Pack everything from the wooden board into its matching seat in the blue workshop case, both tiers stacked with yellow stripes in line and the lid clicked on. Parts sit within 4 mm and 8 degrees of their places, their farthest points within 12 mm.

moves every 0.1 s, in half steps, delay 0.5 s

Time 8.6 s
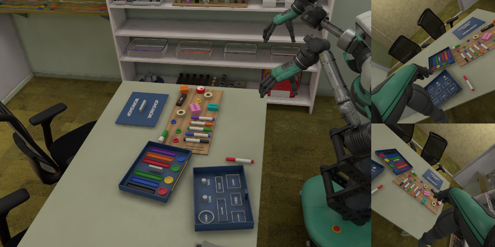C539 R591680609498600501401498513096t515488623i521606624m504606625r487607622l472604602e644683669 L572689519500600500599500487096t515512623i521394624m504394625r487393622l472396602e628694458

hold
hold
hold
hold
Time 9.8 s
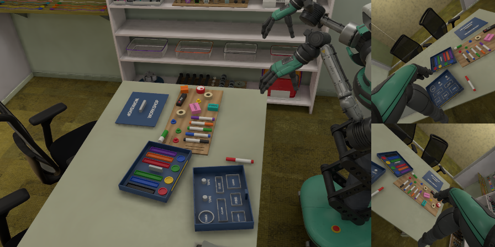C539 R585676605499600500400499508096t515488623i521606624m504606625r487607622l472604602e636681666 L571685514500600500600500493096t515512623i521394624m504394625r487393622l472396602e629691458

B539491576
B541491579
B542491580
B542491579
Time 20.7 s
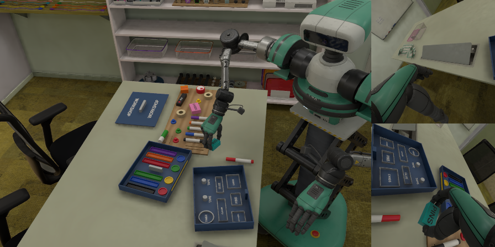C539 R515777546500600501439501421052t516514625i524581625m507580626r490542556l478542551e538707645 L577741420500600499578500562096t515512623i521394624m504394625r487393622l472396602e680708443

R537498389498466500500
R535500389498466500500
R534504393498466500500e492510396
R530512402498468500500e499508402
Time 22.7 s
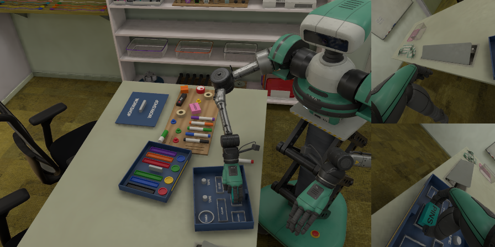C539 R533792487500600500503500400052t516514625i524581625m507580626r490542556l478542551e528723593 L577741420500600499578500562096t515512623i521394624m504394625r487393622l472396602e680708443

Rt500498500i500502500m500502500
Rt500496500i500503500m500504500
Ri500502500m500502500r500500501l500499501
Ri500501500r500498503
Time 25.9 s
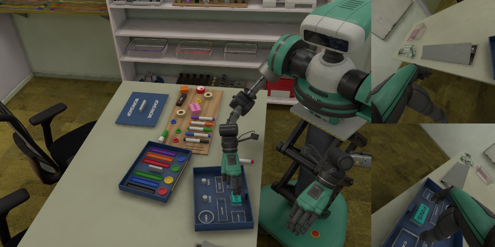C539 R530776496499600500504500400082t515498625i524596626m507595626r490540566l478539560e550754599 L578741420500600499578500562096t515512623i521394624m504394625r487393622l472396602e680708443

R469502614
R469502614500496498500e525470589
R471502614500496500500e533468583
R472502616502496500500e535468575
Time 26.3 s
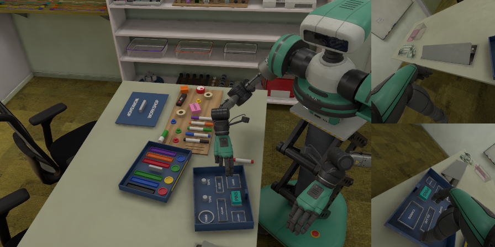C539 R525775519499600500507500400083t515498625i524596626m507596626r490540566l478539560e551752619 L577741420500600499578500562096t515512623i521394624m504394625r487393622l472396602e680708443

R472500616502496500500
R470502616
R469502614502496500500
R469502614
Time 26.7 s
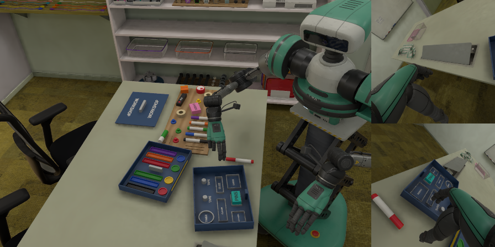C539 R519775542499600499510499400083t515498625i524596626m507596626r490540566l478539560e556746638 L577741420500600499578500562096t515512623i521394624m504394625r487393622l472396602e680708443

R472502616502496500500
R472502616
R472502616502496500500
R472502616502496498500
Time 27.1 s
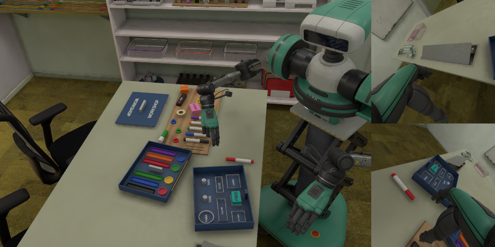C539 R513775566499600499512500401083t515498625i524596626m507596626r490540566l478539560e565741651 L578741420500600499578500562096t515512623i521394624m504394625r487393622l472396602e680708443

R470502616502496498500
R470502616
R472502616502498500500
R472502616502496500500
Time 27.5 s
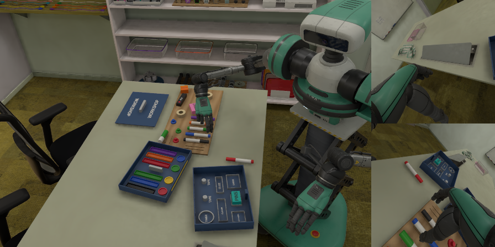C539 R507775592499600500516500401083t515498625i524596626m507596626r490540566l478539560e572740655 L578741420500600499578500562096t515512623i521394624m504394625r487393622l472396602e680708443

R471502614502496500500
R472506609502496500500
R475510603
R482518577502498500500
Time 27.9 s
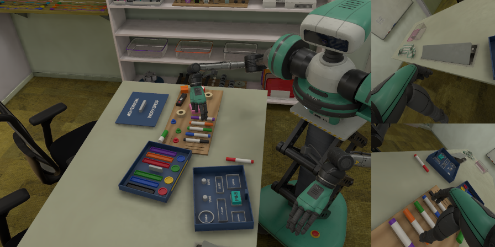C539 R501775612499600499517499402083t515498625i524596626m507596626r490540566l478539560e573737657 L577741420500600499578500562096t515512623i521394624m504394625r487393622l472396602e680708443

R491524547
R496518521
hold
hold
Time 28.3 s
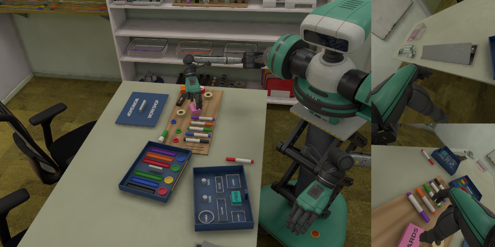C539 R496775635499600499521499402083t515498625i524596626m507596626r490540566l478539560e569733658 L578741420500600499578500562096t515512623i521394624m504394625r487393622l472396602e680708443

hold
R500518500500498500500
R500538500
R500552500500498502500
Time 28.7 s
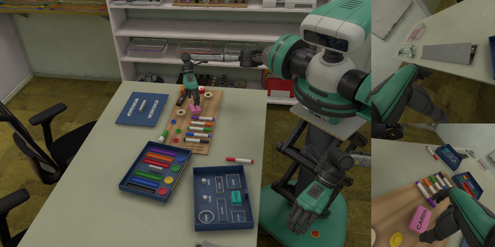C539 R493779643500600500521500402083t515498625i524596626m507596626r490540566l478539560e567732658 L578741420500600499578500562096t515512623i521394624m504394625r487393622l472396602e680708443

R502554500500496502500t500501500i500498500m500498500
R502546500t500504500i500496500m500496500
R502530500
R500514500t500503500i500496500m500496500
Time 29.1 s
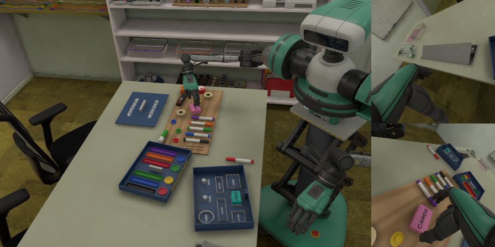C539 R493784643500600500522500402083t515498625i524596626m507596626r490540566l478539560e566732658 L578741420500600499578500562096t515512623i521394624m504394625r487393622l472396602e680708443

R500504500t499503500i500496500m500496500
Rt499503500i500496500m500495500
Ri500496500m500495500
Rt500503500i500496500m500495500
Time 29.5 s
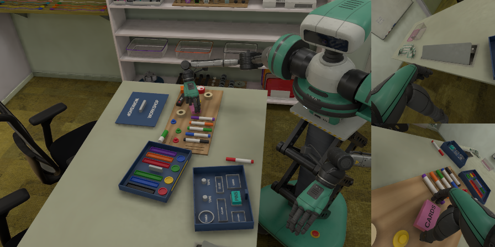C539 R494792643499600500524500403076t516501625i524592626m506592626r490540566l478539560e566735656 L577741420500600499578500562096t515512623i521394624m504394625r487393622l472396602e680708443

Rt500498500i500496500m500500499
Rt500503500i499500500m500499499
Rt501510500i499498500m500496499r500500498l501501498
Rt501516500i499495500m500493499r500500497
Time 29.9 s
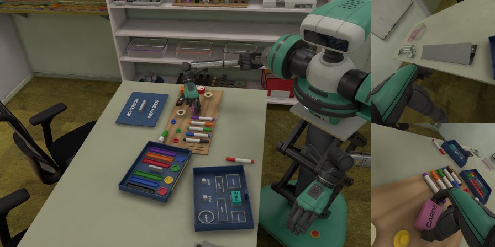C539 R494792643499600500524500403069t515503625i524587626m506587626r490540566l478539560e566735656 L578741420500600499578500562096t515512623i521394624m504394625r487393622l472396602e680708443

Ri500494500l501501497
R500496500t500514500i500492500m500491499r500500497
R500482500r500500497l500500498
R500460498r500500497l500500498e504486511
R503434485500502500500r500500497l500500498e511486516
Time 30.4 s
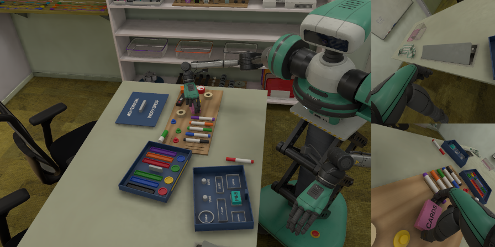C539 R494792643499600500524500403068t515504625i523587626m506587625r490540565l479539559e566735656 L577741420500600499578500562096t515512623i521394624m504394625r487393622l472396602e680708443

R510420467500504500500e519492515
R520436435500504500500t500515500r500501497l500501498
R527460407500506500500
R532484392
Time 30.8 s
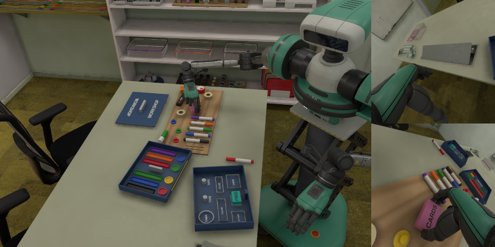C539 R494790643499600500524500403067t515505625i524586626m507586625r490540561l479540556e566734657 L577741420500600499578500562096t515512623i521394624m504394625r487393622l472396602e680708443

R533494388498506498500r499501498l500501498
R533500388
R533500388498506500500e511516492
R533498388498506500500e503512493
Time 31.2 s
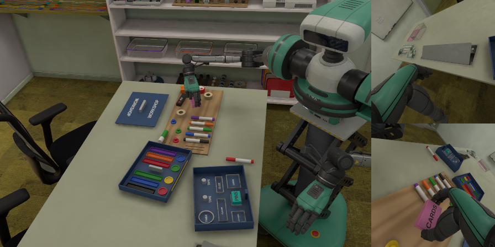C539 R497776631498600501521501402067t515505625i524586626m507586625r491541558l479541553e571735659 L578741420500600499578500562096t515512623i521394624m504394625r487393622l472396602e680708443

R535500385498506500500
R533500386498504500500r500502500
R533498386498504500500
R533500388498506500500
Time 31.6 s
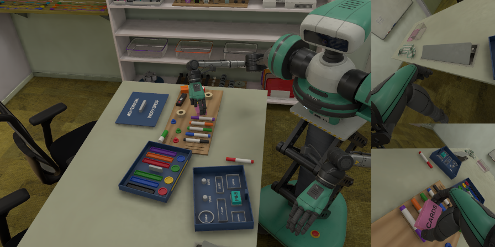C539 R504776608499600501517501402067t515505625i524586626m507586625r490542556l478542551e575739657 L577741420500600499578500562096t515512623i521394624m504394625r487393622l472396602e680708443

R533500386498506500500
R533500386498504500500
R533498386498504500500
R533498386498506500500
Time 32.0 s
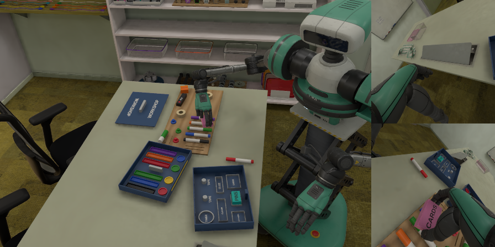C539 R510776588499600501514501401067t515505625i524586626m507586625r490543556l478542551e572741654 L577741420500600499578500562096t515512623i521394624m504394625r487393622l472396602e680708443

R533498386498506500500
R533500386498504500500
R533500386498504500500e471540416
R535500385498506500500
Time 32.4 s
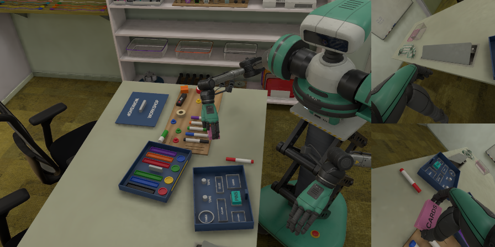C539 R518776562499600501510501401067t515505625i524586626m507586625r490543556l478542551e564742649 L577741420500600499578500562096t515512623i521394624m504394625r487393622l472396602e680708443

R535500385498506500500
R532506392
R530514401498504500500
R521526429
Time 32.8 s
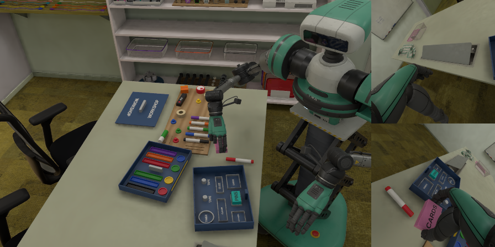C539 R524776541499600501507501400067t515505625i524586626m507586625r490543556l478542551e555748635 L577741420500600499578500562096t515512623i521394624m504394625r487393622l472396602e680708443

R513532461
R503522485500502502500
hold
R500500500
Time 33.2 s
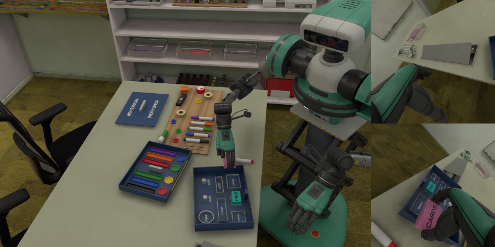C539 R531776519500600501504501400067t515505625i524586626m507586625r490543556l478542551e553754616 L578741420500600499578500562096t515512623i521394624m504394625r487393622l472396602e680708443

hold
R500502500
R500518500
R502534500
